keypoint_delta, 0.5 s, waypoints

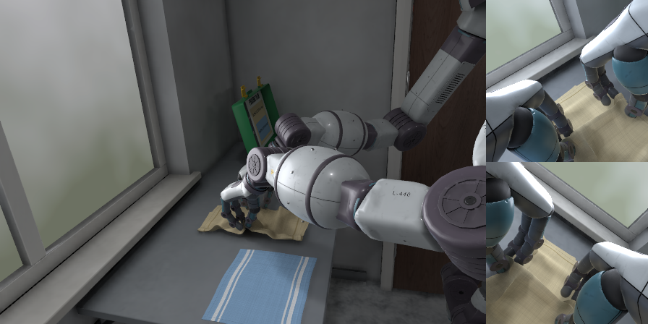R -7 522 984, -1 100 -1, -98 -1 22, 27, tips 21 34 153, 30 82 154, 6 82 154. L -41 518 871, 6 99 16, 85 3 -52, 0, tips 22 -50 151, 31 -68 154, 6 -67 153. Base. Camera 560, -3 36 93, 100 9 0

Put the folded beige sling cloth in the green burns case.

R501503500503499498495499500t500499501i500500500m500501500 L500500500t501491497i499508497m500502499 B500500500
